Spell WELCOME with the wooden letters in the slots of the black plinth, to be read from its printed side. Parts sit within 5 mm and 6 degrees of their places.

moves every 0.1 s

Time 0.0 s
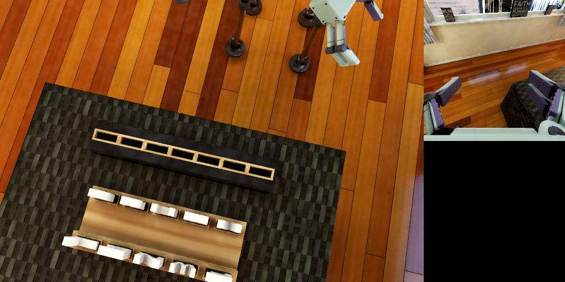C576 R585684351567555451444495417120e486714410

hold
B502498500
B507493500
B514487500
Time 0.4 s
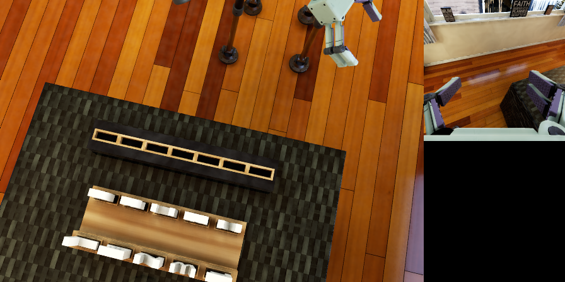C576 R584684351567556451444495417120e485714409

B522480500
B529473500
B534467500
B538464500
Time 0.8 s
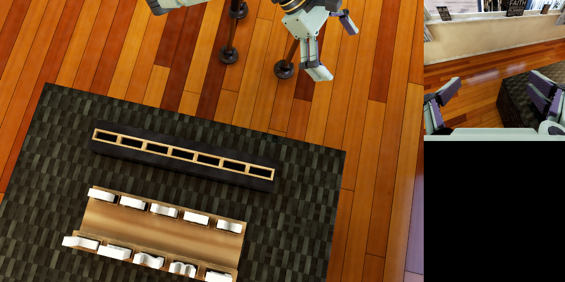C576 R568684341567556451444495417120e472714401

B541461500
B544460501
B545458501
B545458500
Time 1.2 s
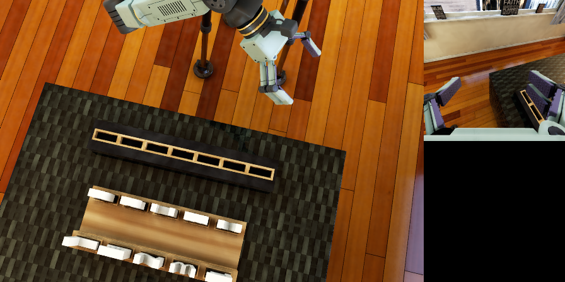C576 R547684328567556451444495417120e451714388

B542460500
B540462500
B536466500
B531471500
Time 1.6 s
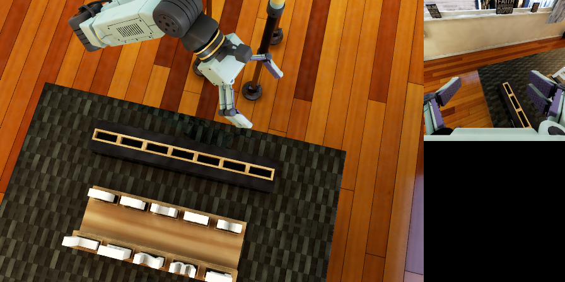C576 R527684316567555451444495417120e431714376

B525477500
B519482500
B511489500
hold
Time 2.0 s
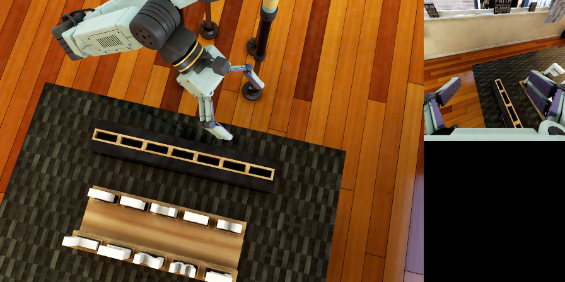C576 R519684312567555451444495417120e421714371

hold
R500500499500500500460 B500500500
R497499491500500500460
R493498481500499500460
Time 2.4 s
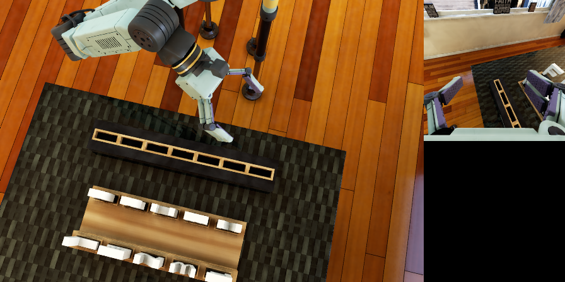C576 R519684309568555451444495417112e421714370

R490500468501497502460
R486502457502495503460
R483504449503494503460
R481505446502493503460
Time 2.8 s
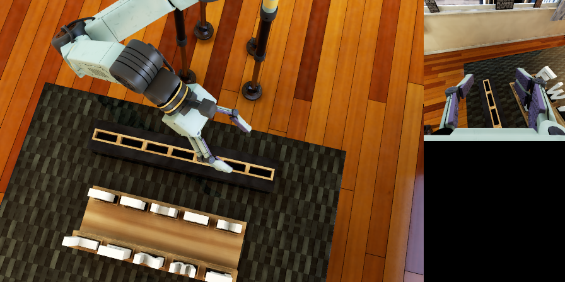C576 R512685291569559459451496413077e423712363

R481506446502493503460
R480506447502494503463
R479506447502494504500
R478505445502494504500
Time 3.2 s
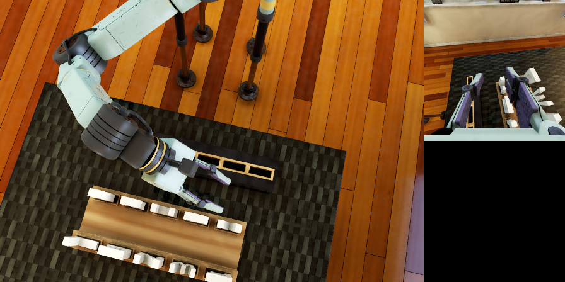C576 R504687269570564468461497408041e427706351

R479505448502494503500
R479507448502494504500
R478509449501494504500
R478512448501494504500
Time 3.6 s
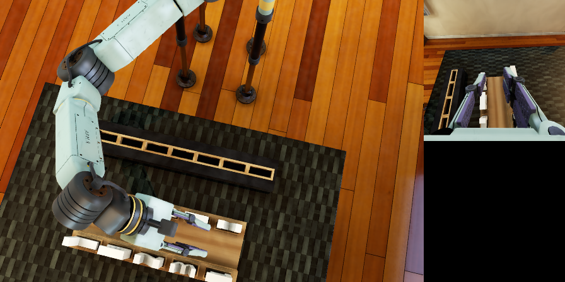C576 R496690250570567477469499405036e434697338

R480518453502494503500
R484522458502495503500
R489523471
R494520484499499502500
